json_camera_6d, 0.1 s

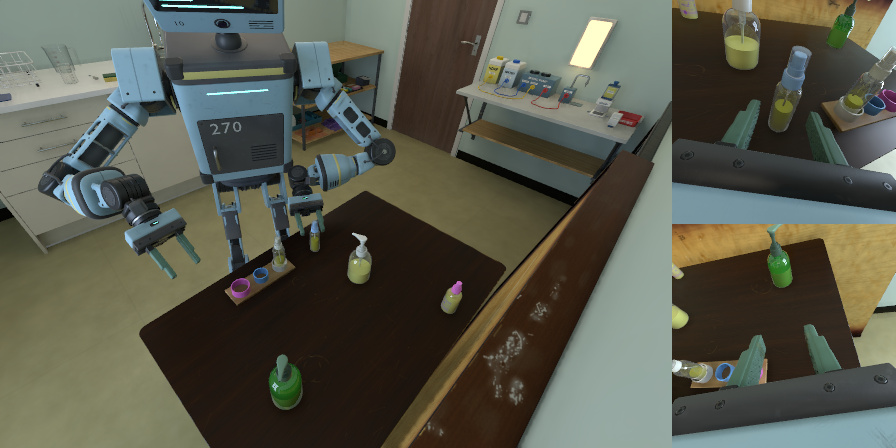R -339 92 699, 62 79 1, -62 49 -62, 47. L -76 17 1007, 27 85 -45, -95 16 -26, 56. Base. Camera 1545, 4 -76 -65
{"right": {"position": [-0.339, 0.092, 0.699], "rotation": [0.489, -0.378, -0.786, -0.617, 0.487, -0.618], "gripper": 0.047}, "left": {"position": [-0.076, 0.017, 1.007], "rotation": [0.149, -0.497, -0.855, -0.952, 0.162, -0.260], "gripper": 0.056}, "base": [0.000, 0.000, 0.000]}

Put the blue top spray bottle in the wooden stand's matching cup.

{"right": {"position": [-0.339, 0.092, 0.699], "rotation": [0.489, -0.378, -0.786, -0.617, 0.488, -0.618], "gripper": 0.047}, "left": {"position": [-0.071, 0.038, 0.999], "rotation": [0.146, -0.497, -0.856, -0.955, 0.157, -0.254], "gripper": 0.056}, "base": [0.000, 0.000, 0.000]}
